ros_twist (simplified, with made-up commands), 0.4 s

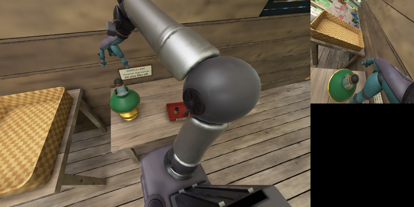R 478 181 466, 0 0 -100, 50 86 0, 96, tips 15 -13 123, 24 106 124, 6 106 125, -10 40 66, -21 39 58. Base. Head -17 52. Camera 13 132 730, 59 -18 -79, -29 -96 0

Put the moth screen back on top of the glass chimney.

twist: {linear: {x: -0.030, y: -0.013, z: -0.045}, angular: {x: 0.00, y: 0.00, z: -0.01}}
gripper: {position: 0.096}
thumb: {thumb_x: 0.000, thumb_y: 0.000, thumb_z: 0.000}
index: {index_x: 0.000, index_y: 0.000, index_z: 0.000}
middle: {middle_x: 0.000, middle_y: 0.000, middle_z: 0.000}
ring: {ring_x: 0.000, ring_y: 0.000, ring_z: 0.000}
little: {little_x: -0.002, little_y: 0.000, little_z: 0.003}
cmd_vel: {linear: {x: 0.000, y: 0.000}, angular: {z: 0.000}}
head: {pan: 0.00, tilt: 0.00}
